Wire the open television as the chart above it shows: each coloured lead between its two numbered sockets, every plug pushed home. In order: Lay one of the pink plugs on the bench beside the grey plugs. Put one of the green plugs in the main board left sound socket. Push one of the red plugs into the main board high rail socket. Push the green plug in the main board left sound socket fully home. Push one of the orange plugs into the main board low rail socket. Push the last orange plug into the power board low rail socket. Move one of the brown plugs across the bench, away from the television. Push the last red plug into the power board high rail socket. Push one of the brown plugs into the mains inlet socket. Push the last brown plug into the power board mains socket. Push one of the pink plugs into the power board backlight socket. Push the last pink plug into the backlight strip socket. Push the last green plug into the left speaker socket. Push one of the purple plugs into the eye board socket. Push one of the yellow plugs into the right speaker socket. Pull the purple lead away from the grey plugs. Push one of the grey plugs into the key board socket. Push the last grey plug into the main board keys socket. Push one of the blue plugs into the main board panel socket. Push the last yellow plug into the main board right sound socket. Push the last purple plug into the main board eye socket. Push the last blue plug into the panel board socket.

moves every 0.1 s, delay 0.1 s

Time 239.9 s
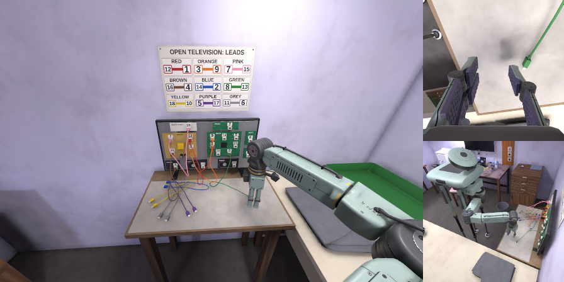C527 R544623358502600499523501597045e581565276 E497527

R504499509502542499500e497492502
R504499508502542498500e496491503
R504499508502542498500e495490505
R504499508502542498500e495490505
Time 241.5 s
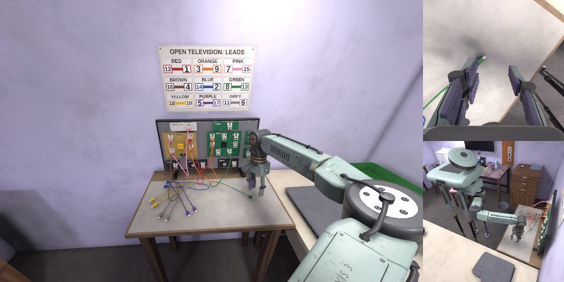C527 R552621369505599488542487410045e572555289 E497527

R503499504498541499500e496498505
R503500503498540499500e497499504
R503505502498534500500
R502510502499525500500
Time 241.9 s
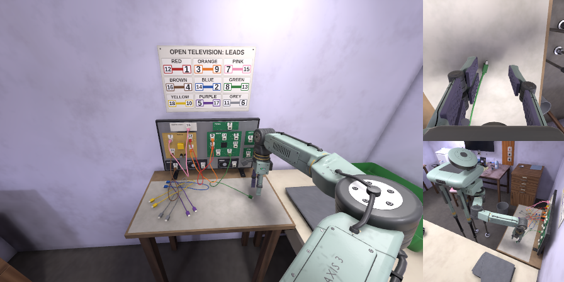C527 R553621371497599484484484403045e570555292 E497527

R501513501499515500500
R499512500500507500500
R499507500
R500502500500500500500
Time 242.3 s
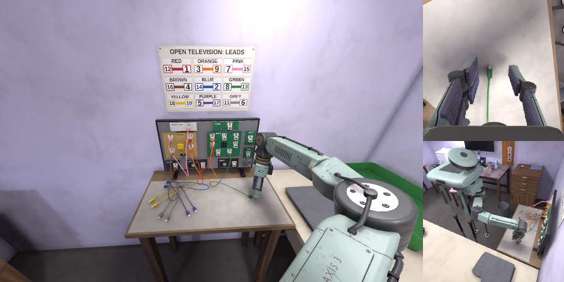C527 R554626371494598484466483408046e571557292 E497527

hold
hold
R497505502500500500474
R493511503500501500500e498502504
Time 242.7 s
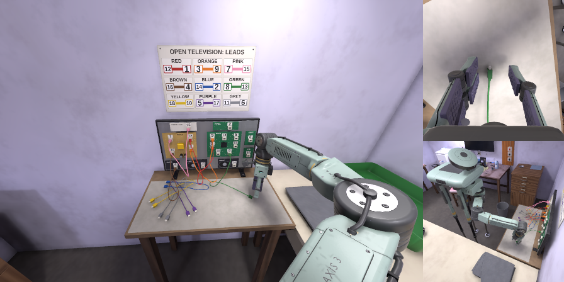C527 R554626371494598484466483408046e571557292 E497527

R490516504e498504505
R489517505501501500500e498506506
R492515504
R495510503
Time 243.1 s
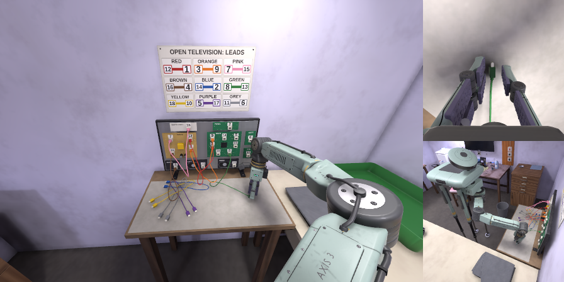C527 R550633373493599484464483408020e570559294 E497527

R497504501
hold
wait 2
R500500500500501500480
hold
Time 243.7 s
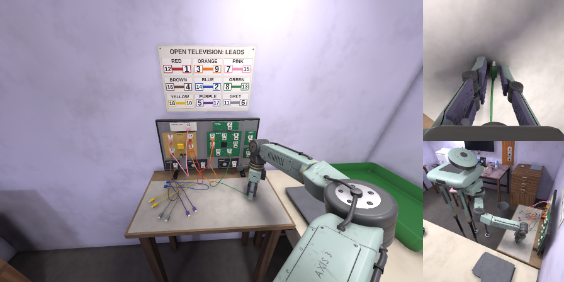C527 R549634373493599484464483408019e570561295 E497527

R500500500500500500500
hold
hold
hold
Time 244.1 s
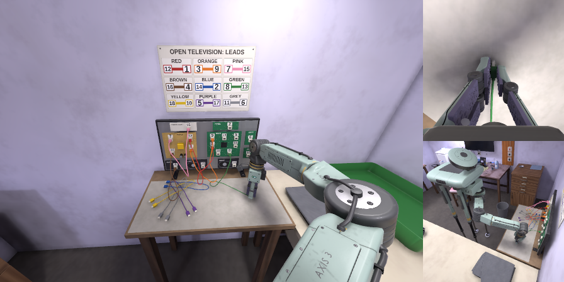C527 R549634373493599485464483408009e570561295 E497527

R500495500
R499488501
R498482501
R498481501
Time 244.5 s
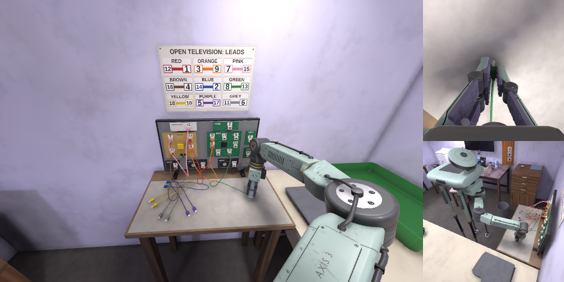C527 R548632373493599485464483408008e570560295 E497527

R499486501
R499493500
hold
hold
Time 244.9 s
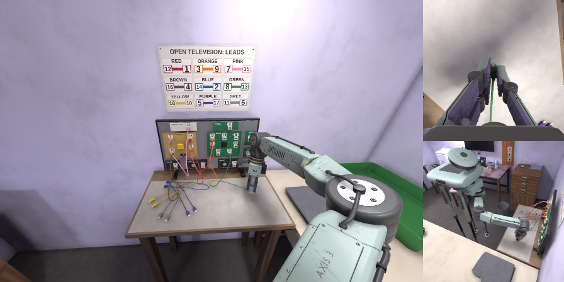C527 R548626374493599485464483408008e569557295 E497527

hold
R502494497501494500500
R505486492502486500500e503490491
R508475485503476499500e509492482
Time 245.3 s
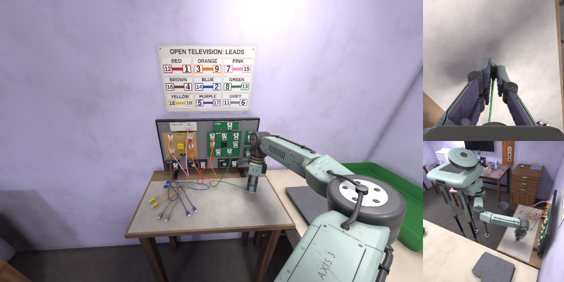C527 R548625373494599485469484406008e569557294 E497527

R510467480504467499500e513495476
R509466478504461500500e513493473
R505468479504458501500e510490474
R496476483503458501500e507494481
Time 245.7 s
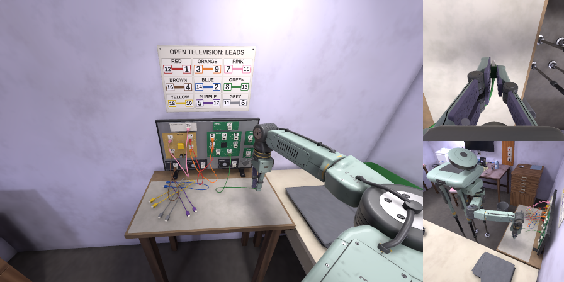C527 R552612365501600491518491402008e574554285 E497527

R488483486502456501500e506499486
R484488488502456501500e505502490
R483490488502457502500e505505492
R482490488501458503500e506507492
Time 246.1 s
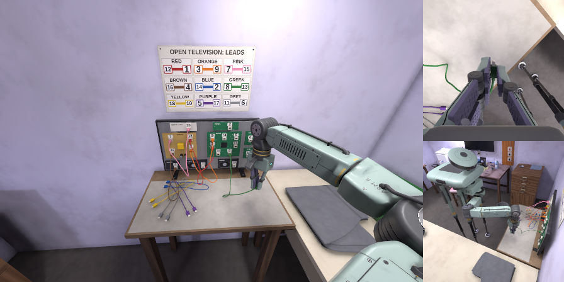C527 R547604359504600497572495431008e577552277 E497527

R482490488500457503500e505507495
R482491488500458503500e504505495
R481493488500457503500e503503496
R479500490500457504500e503510501
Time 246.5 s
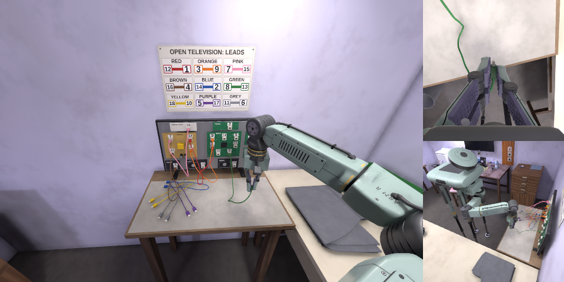C527 R539600353501600500599499487008e579555275 E497527

R478509494499458506500e503519508
R476518499497459508500e502526516
R472525502496458509500e499529523
R472529503495459508500e494522526
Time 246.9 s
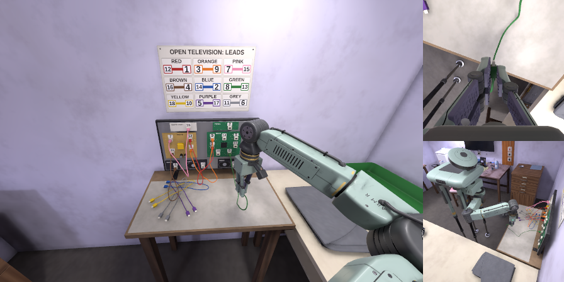C527 R529605352493600496588508547008e580562278 E497527

R472529502494459507500e490516527
R472529502493460506500e485505529
R473529502492462505500e481505533
R474529503491468504500e478502534
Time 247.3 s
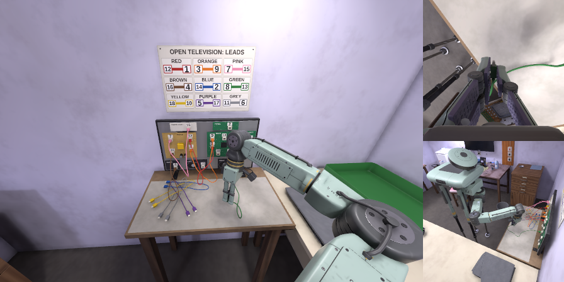C527 R517617353490597480546522586008e576568290 E497527

R473531504490474504500e475504535
R476529505490481503500e476510532
R479525504492487502500e478509527
R485518502495492501500e484500517
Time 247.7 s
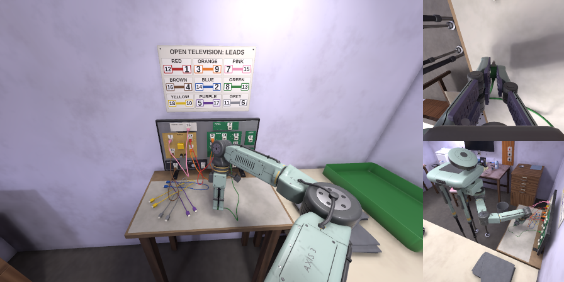C527 R507630354495593463512538592008e566571304 E497527

R491511501498496500510e490495509
hold
R499501500
hold
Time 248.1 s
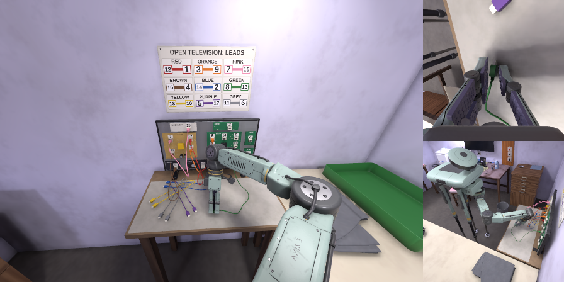C527 R503634355497591459507541591018e561571309 E497527

R500499500500500500504
R501492502502501502500
R503485503504502506500
R507481500510506515500
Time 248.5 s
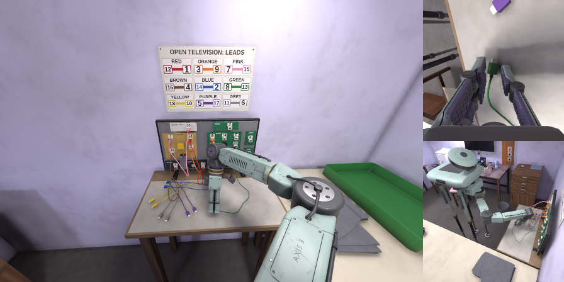C527 R504632355495592461507539592022e562571308 E497527

R510479497516509524500e544512448
R511481495517508525500e543518443
R508484495514506521500
R504492498508503512500
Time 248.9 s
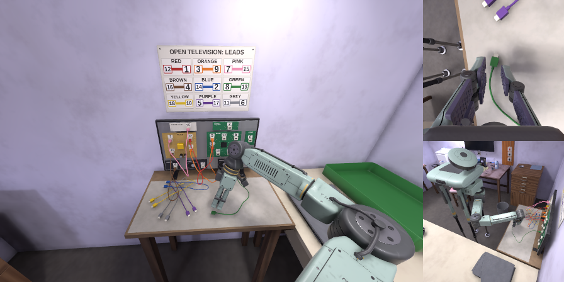C527 R507624354464592482507521597022e576574291 E497527

R502497499503501505500
hold
hold
hold
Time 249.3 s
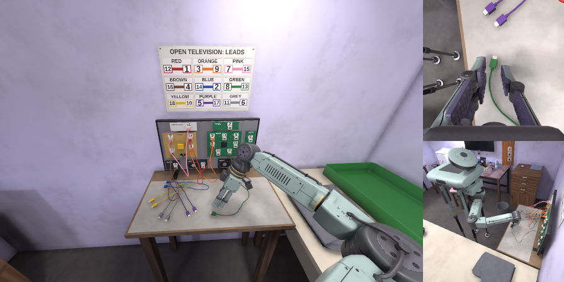C527 R508622353457589488507517598022e580578284 E497527

R497508498501507504500
R495516495503515508500
R494522493504519511500
R494523493505518510500e512525464
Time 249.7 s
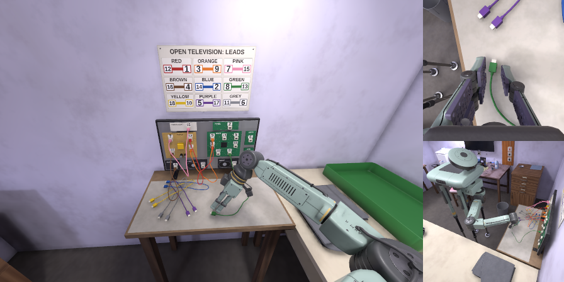C527 R507627352449586496520516597022e583583279 E497527

R495519495503511506500
R498513498501504503500
R500507500
R501503500500500500478
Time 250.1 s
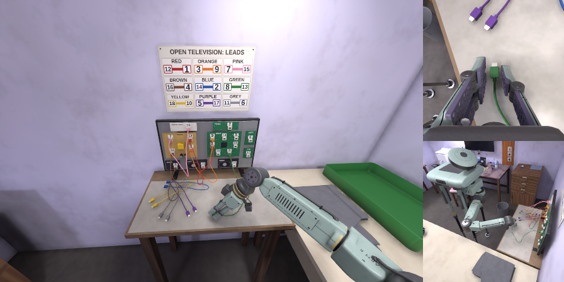C527 R505634351442581507531514594022e586591269 E497527

R500500500
hold
hold
hold
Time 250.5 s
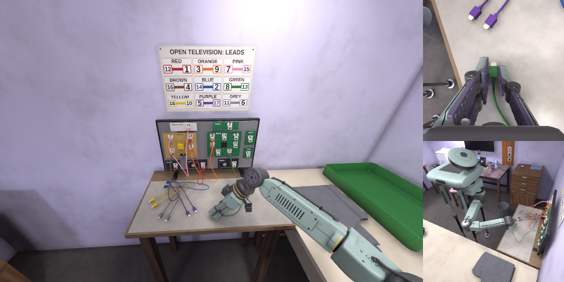C527 R505634351443582507531514594014e586592269 E497527

hold
R500499500
R501494500
R502488499
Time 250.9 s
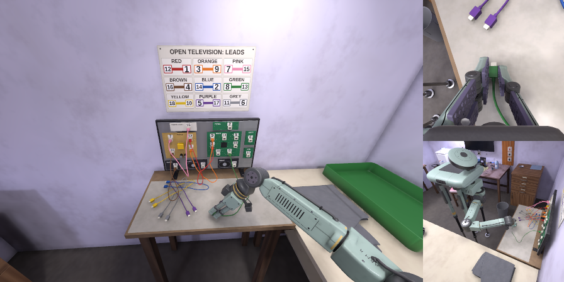C527 R505634351443582507531514594013e586592269 E497527

R503486499
R502486499
R501492500
hold
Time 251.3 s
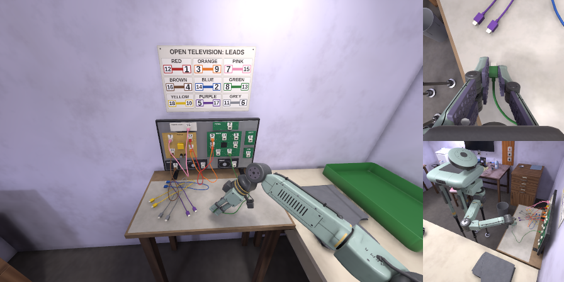C527 R506628350443582507531514594013e586590269 E497527

hold
R500500500
R500499500
R499495501500501500500
R497490503500504500500e501491499
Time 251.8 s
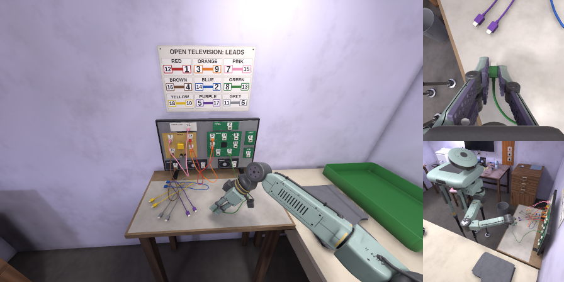C527 R506628350443582507531514594013e586589269 E497527

R490490508501512501500e501488498
R482493513501520502500
R476502520502530503500
R474508526503536504500
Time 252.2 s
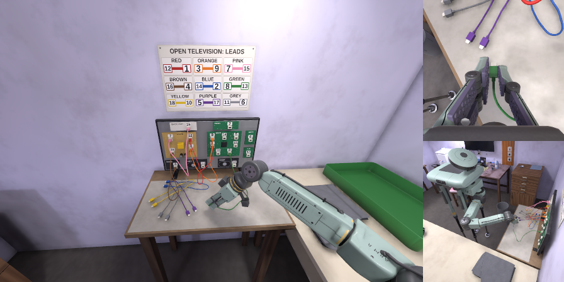C527 R501624355444581520551514585013e586584269 E497527

R478509531505537504500
R483507534505537503500e492488523
R488505537505537503500e488505533
R492504541505538502500
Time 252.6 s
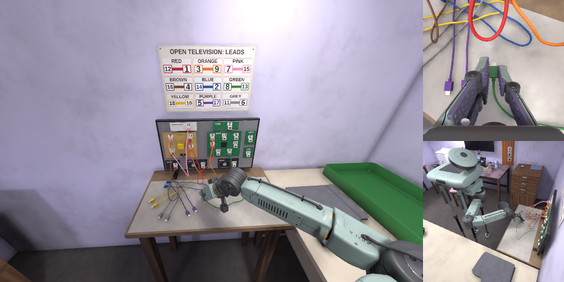C527 R492628368460577551587514548013e584578275 E497527

R494503542505534501500
R495501541505526501500
R497500538503516500500e480506533
R498500535502508500500e481500526
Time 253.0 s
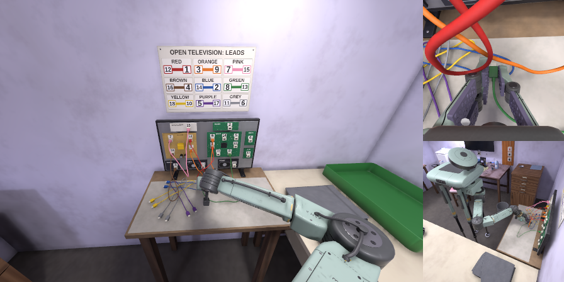C527 R490630386484572567599514508013e576583293 E497527

R499498531501503500500e485498519
R499497528e488501515
R499492525e491496514
R499492519
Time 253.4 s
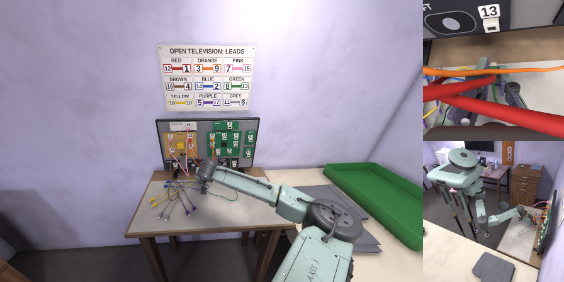C527 R489628398487572568599514504013e570583301 E497527

R500489513
R500485508
R501483503
R502484501
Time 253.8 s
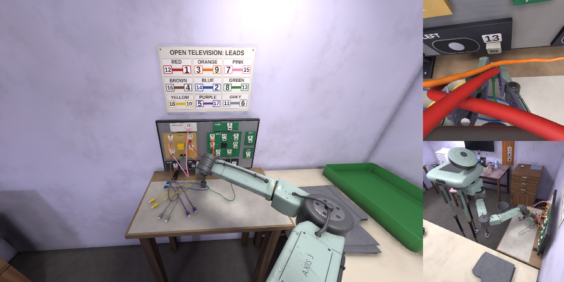C527 R489624403487572569599514504013e567581304 E497527

R502489500
R502493501
hold
R501499500
